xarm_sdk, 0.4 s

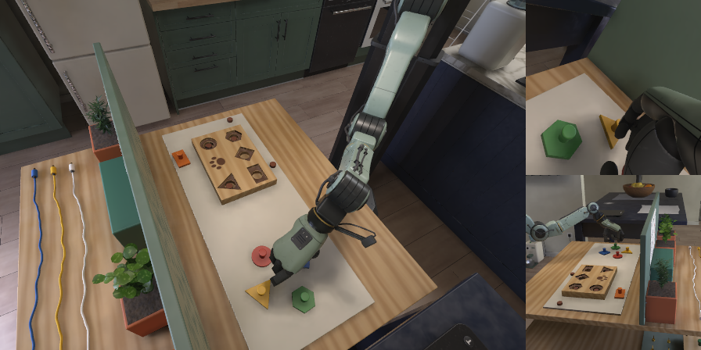R 820 62 70, 1 -3 -100, 95 -31 2, 21, tips 22 28 129, 23 84 130, 8 52 89, -14 48 79. Base. Camera 1073 103 748, -54 -32 -78, -57 82 6
arm.set_servo_cartesian([820.3, 61.5, 69.7, 179.0, 1.3, 71.7])
arm.set_gripper_position(158)
arm.move_thumb(22.2, 27.7, 128.7)
arm.move_index(22.7, 84.4, 130.0)
arm.move_middle(8.1, 52.1, 89.1)
arm.move_ring(-13.6, 48.3, 79.4)
base.move(0.0, 0.0, 0.0)

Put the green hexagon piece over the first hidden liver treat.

arm.set_servo_cartesian([843.9, 116.1, 57.0, 179.9, -0.3, 58.2])
arm.set_gripper_position(157)
arm.move_thumb(22.3, 27.9, 128.4)
arm.move_ring(-13.6, 48.4, 79.3)
